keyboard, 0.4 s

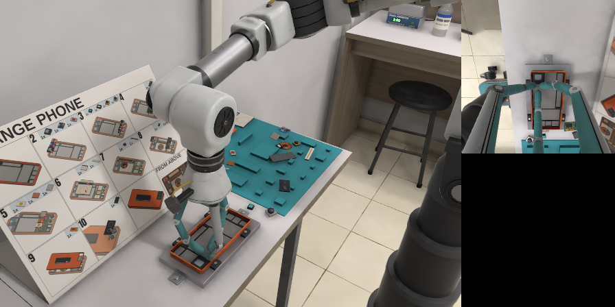R -30 587 535, 0 100 0, -42 0 91, 9, tips 0 -11 199, 9 5 199, -9 5 199. Base. Camera 626, 1 56 83, 100 -3 0

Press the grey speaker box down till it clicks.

> a10 f1 s15
